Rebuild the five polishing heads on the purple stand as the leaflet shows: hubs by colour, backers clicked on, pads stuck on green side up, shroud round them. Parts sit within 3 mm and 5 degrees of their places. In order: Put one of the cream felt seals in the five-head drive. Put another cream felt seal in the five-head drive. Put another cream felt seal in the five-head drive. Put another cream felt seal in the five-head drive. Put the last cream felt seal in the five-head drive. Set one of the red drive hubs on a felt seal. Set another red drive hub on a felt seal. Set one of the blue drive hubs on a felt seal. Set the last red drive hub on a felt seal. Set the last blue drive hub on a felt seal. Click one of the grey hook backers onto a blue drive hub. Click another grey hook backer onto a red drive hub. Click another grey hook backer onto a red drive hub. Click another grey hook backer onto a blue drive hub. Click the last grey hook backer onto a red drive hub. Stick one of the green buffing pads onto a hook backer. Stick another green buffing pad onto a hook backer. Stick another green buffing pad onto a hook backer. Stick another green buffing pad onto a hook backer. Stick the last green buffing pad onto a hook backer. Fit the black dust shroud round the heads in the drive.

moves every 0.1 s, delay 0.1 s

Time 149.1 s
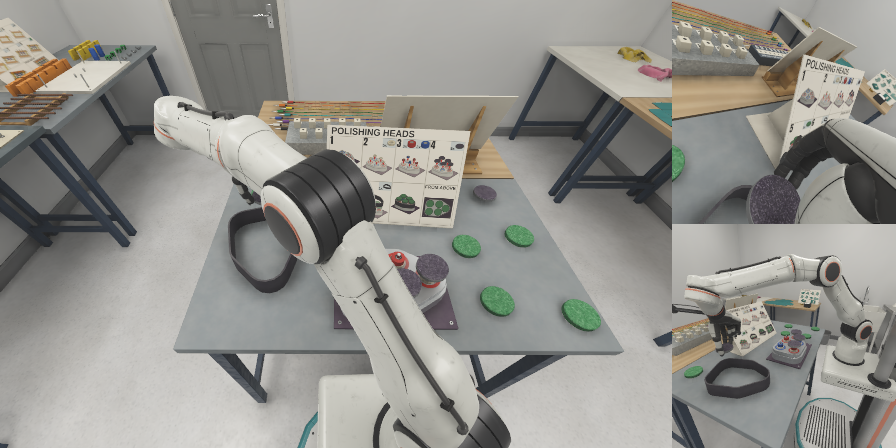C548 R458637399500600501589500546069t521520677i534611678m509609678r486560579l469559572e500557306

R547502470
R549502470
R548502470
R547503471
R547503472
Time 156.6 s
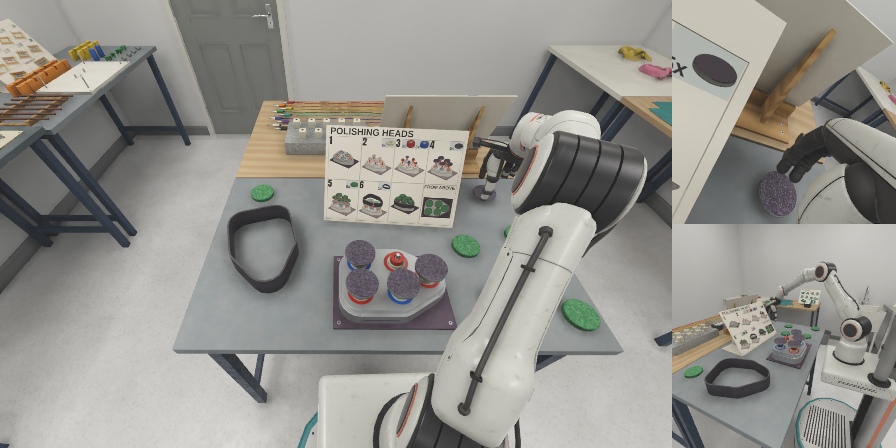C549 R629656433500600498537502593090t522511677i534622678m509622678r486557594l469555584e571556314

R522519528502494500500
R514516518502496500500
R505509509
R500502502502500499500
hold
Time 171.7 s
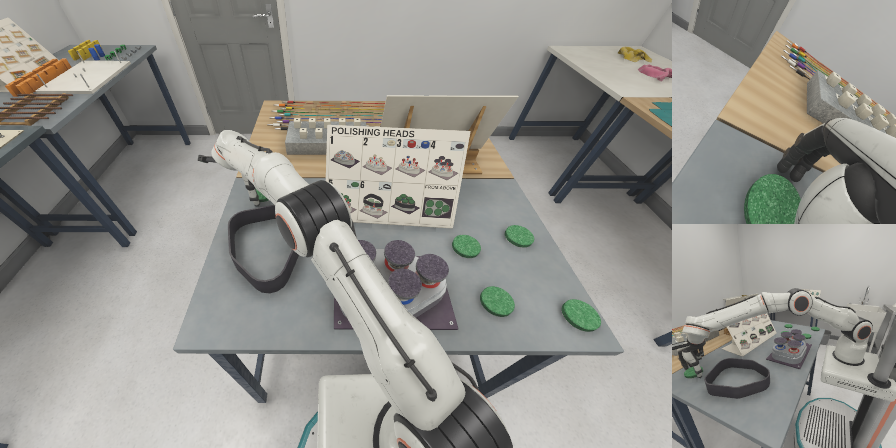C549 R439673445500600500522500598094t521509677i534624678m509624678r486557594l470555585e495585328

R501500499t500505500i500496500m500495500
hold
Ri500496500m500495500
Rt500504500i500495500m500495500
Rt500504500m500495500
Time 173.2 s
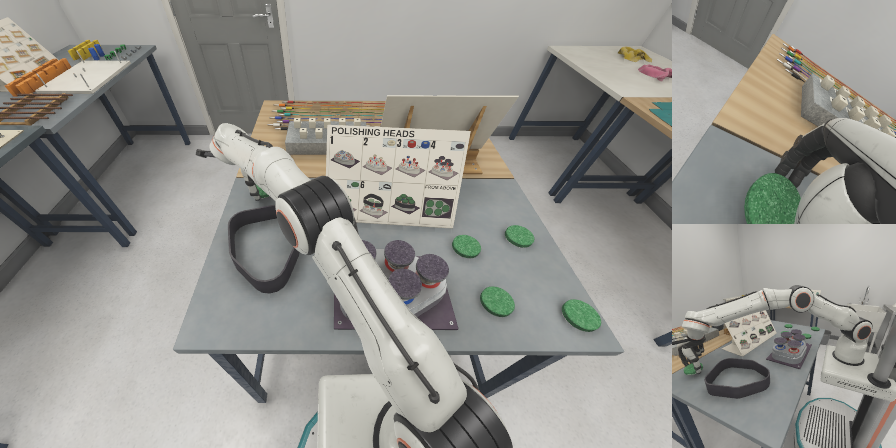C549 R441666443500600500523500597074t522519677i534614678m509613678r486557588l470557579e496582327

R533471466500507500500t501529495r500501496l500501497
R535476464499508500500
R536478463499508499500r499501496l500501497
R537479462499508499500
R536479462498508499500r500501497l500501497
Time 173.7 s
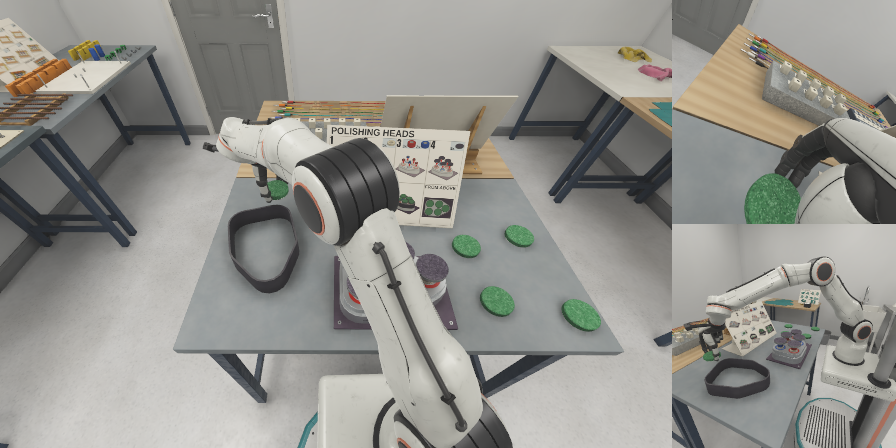C548 R458653425499600502535499593074t521518677i534614678m509613678r486558582l469559575e507557312

R537479462498508499500r500502498
R536480463498508499500
R538481462498508499500
R539484461499508499500i498485498r499502499
R539488461499508499500
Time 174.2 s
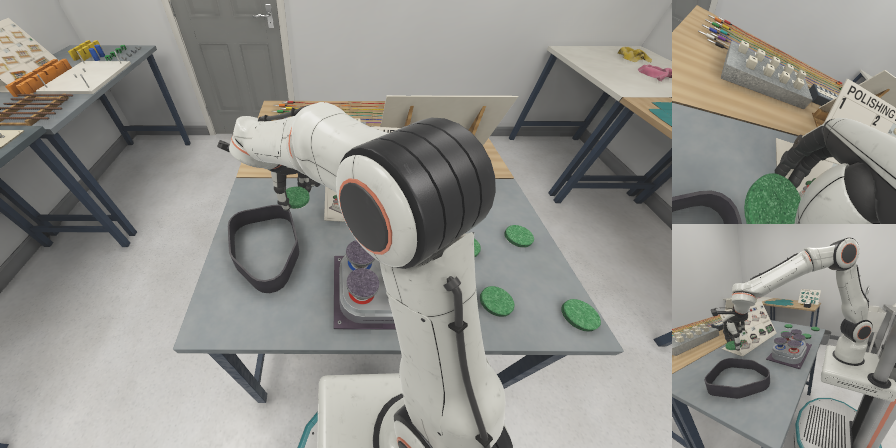C548 R477642405499600501549500587074t521518677i534614678m509613678r486560580l469559572e519541295

R538493461498508499500
R539497460498508499500
R539499460499508499500
R540499460499508498500
R539499460498508499500
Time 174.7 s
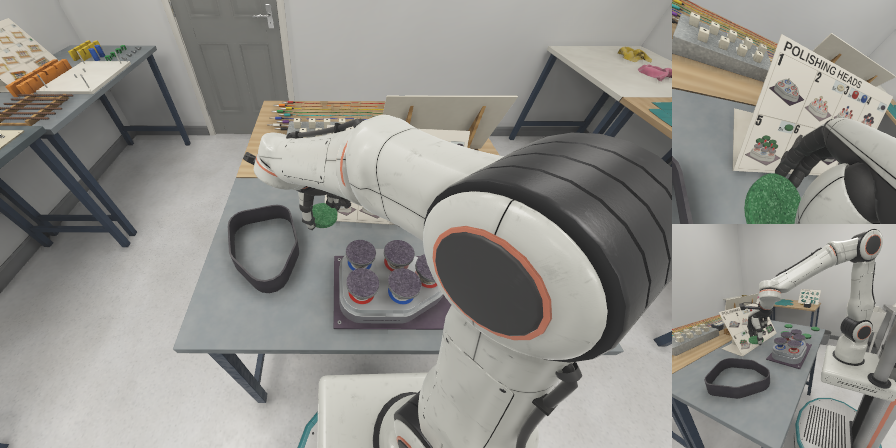C548 R498640383499600502561499579074t521518677i534614678m509613678r485561579l469559572e533534276

R539500460498508499500
R539500461499508499500
R536501463499508499500
R528502471498506499500
R519504481498504499500
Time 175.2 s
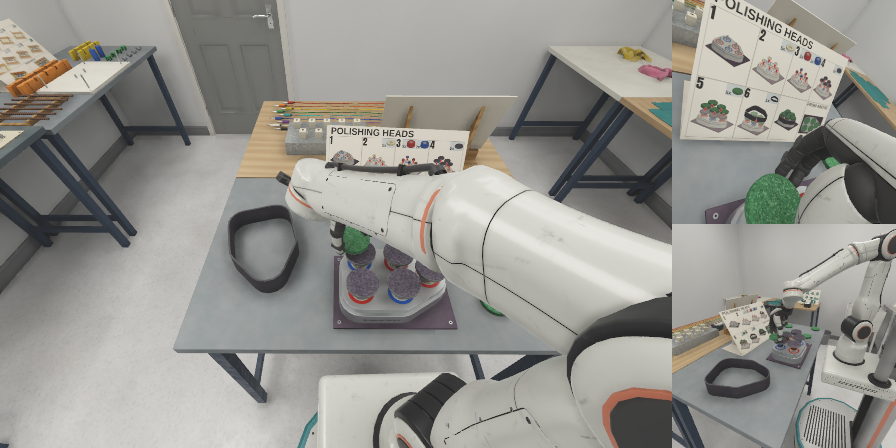C548 R517640363499600501572500570074t521518677i534614678m509613678r485561579l469559572e545532257

R510503491
R504501497499501499500
hold
hold
hold
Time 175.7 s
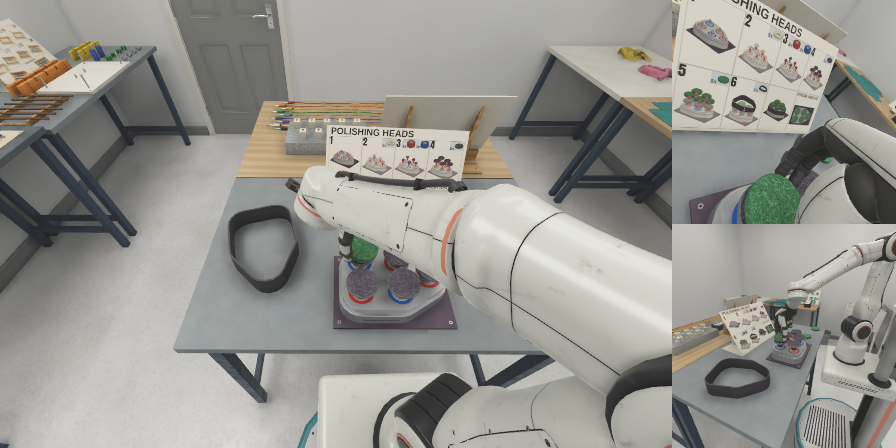C548 R521641359500600500574500568074t521518677i534614678m509613678r485561579l469559572e548533253

hold
hold
R501500501
hold
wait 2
R499504500
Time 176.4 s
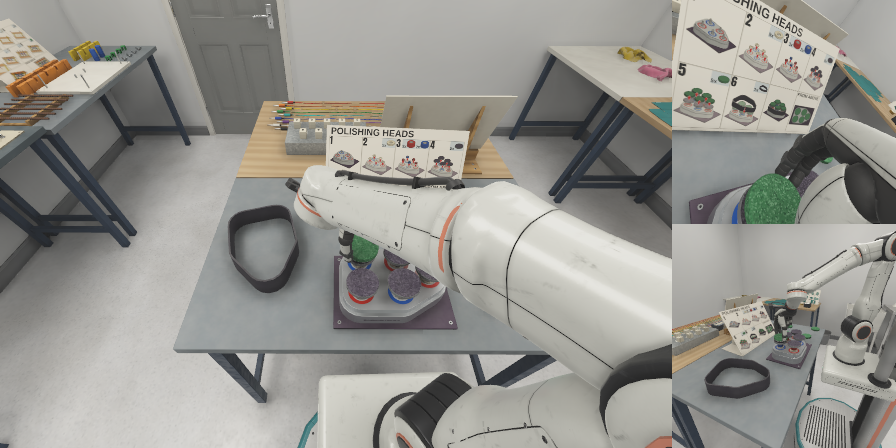C548 R521642359500600500574500568074t521518677i534614678m509613678r485561579l469559572e548533253

R499508501
R500509501
R500507500
R500506499
R501506499
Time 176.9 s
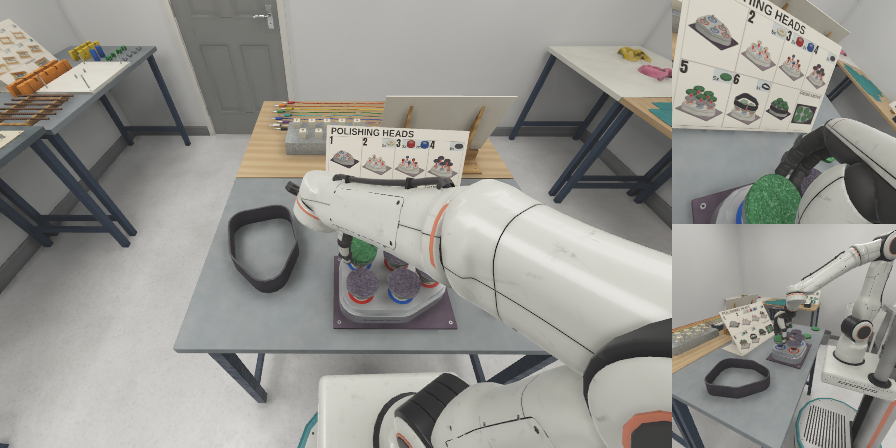C548 R520644360500600500574500568074t521518677i534613678m509613678r485561579l469559572e546532255

R501502499
R501497499
R500496499
hold
hold
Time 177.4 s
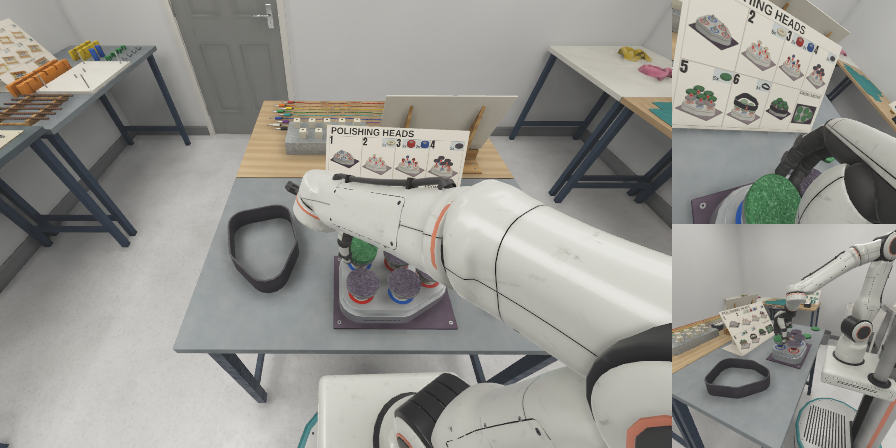C548 R520644360500600500574500568074t521518676i534613678m509613678r485561579l469559572e547532254

R500498500t501515499i499493500m500493499
R501499500t499500500i500499500m500499500
Rt500499500i500501500m500501500
R500500499t500499500i500502500m500502500
R500500499t500499500i500502500m500502500
R501498500t500498500i500502500m500502500
R503487501t500493500i500508500m500509500r500498505l501498504
R508477502500501500500l500498504
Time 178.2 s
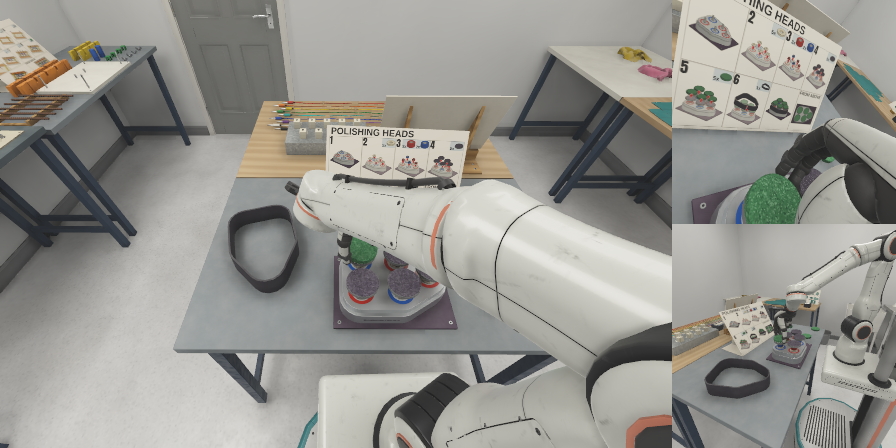C548 R520644360500600500574500568080t521515677i534617678m509616678r485561579l469559572e547532254

R525479506500503500500r500497509l501497508
R542489511500504500500r500499506l500499505
R551497515500505500500r500500505l501500504
R553502515500505499500r500500503l501500502
R553505515501505499500r500500503l501500502
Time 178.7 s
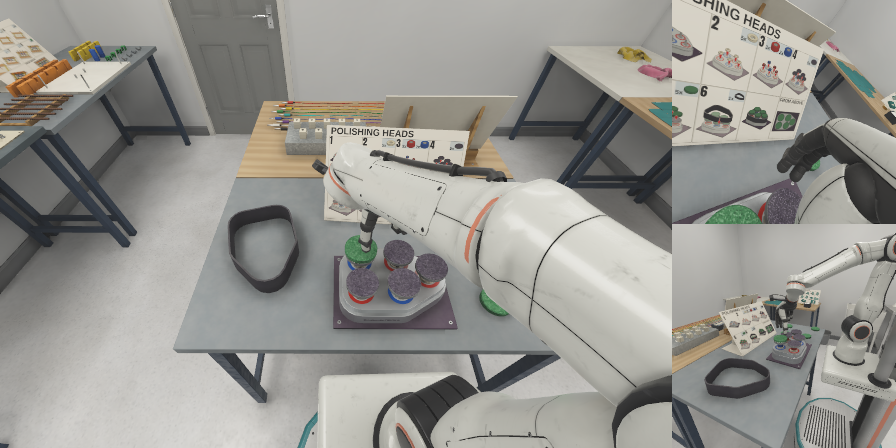C548 R536636364499600500577501564094t521509677i534624678m509624678r486558589l469556581e547533249

R553505515501505499500r500500503l500500502
R554505515501505499500r500499502l500500502
R553506514501506498500r500499502
R553506514501506498500l501499501
R553507515501505498500
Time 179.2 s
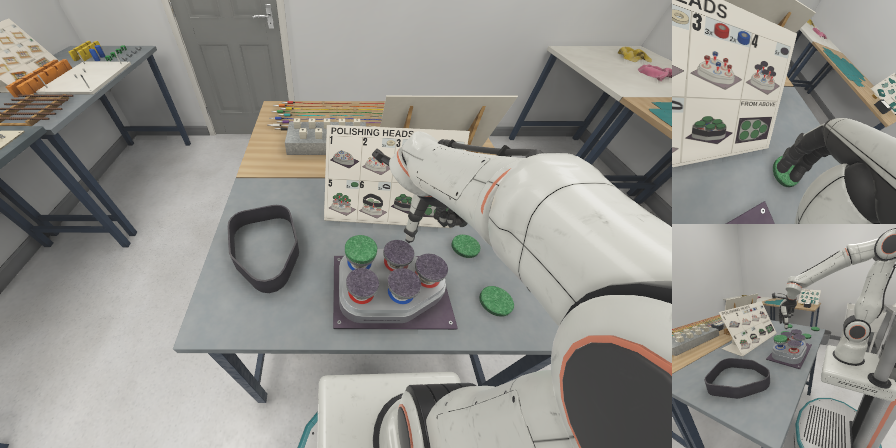C548 R565639372498600499583502556094t521509677i534624678m509624678r486557593l469556584e542532256

R553509515501505498500
R551511514501506498500
R551513514501506498500
R552516515501505498500
R551518514501505499500
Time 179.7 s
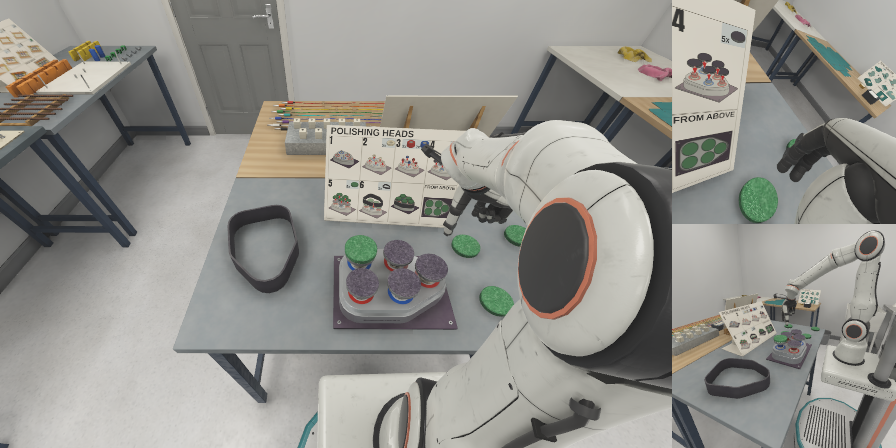C548 R594644380499600499588502548094t521509677i534624678m509624678r486557594l470555584e544532272

R550518514501506499500
R549518514501506498500
R550518514501505498500
R550518514501505498500
R550518514501505498500
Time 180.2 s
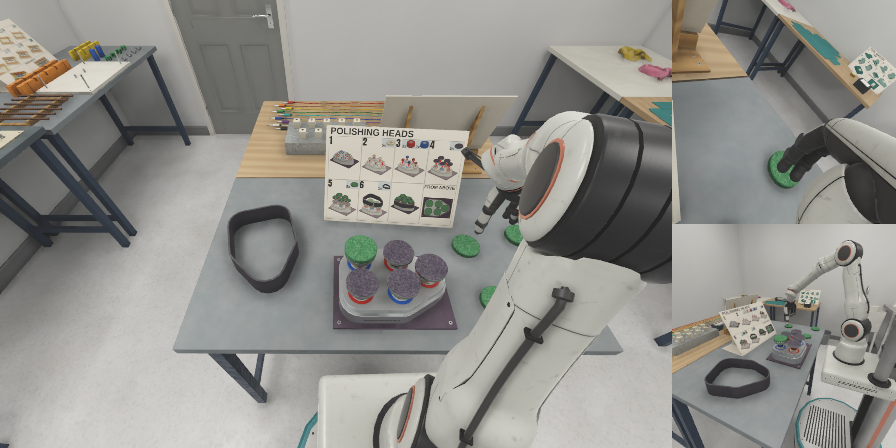C548 R621654388498600499592502539094t521509677i534624678m509624678r486557594l470555584e555538290

R550518514501505498500
R546518513501505498500
R535516510501504498500
R522514506501503499500
R511508502
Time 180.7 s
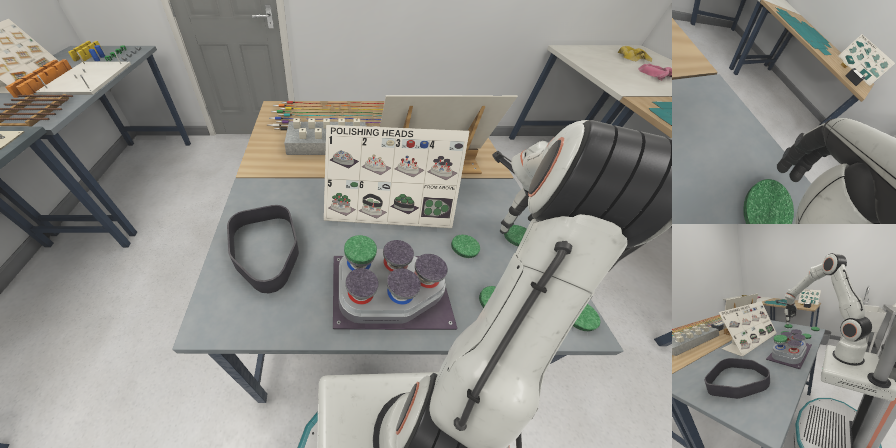C548 R646663395499600499595502531094t521509677i534624678m509624678r486557594l470555584e568548304

hold
hold
hold
hold
hold
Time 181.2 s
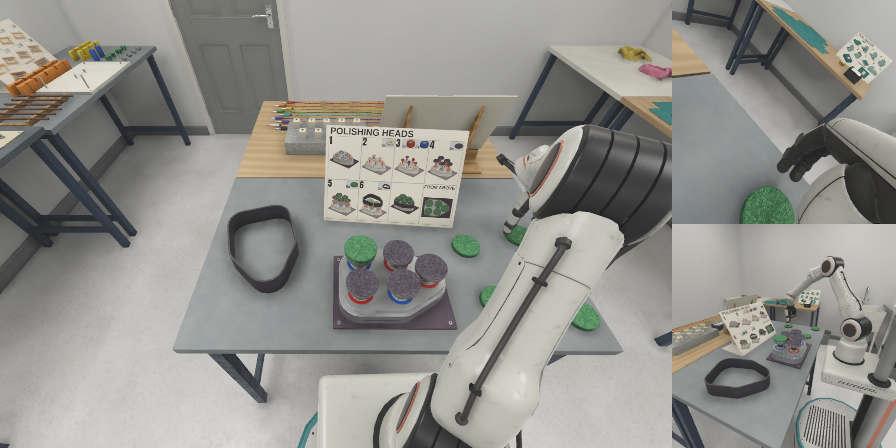C548 R649666396499600500595501530094t521509677i534624678m509624678r486557594l470555584e570549306

hold
R498499499
hold
hold
hold
R500507494
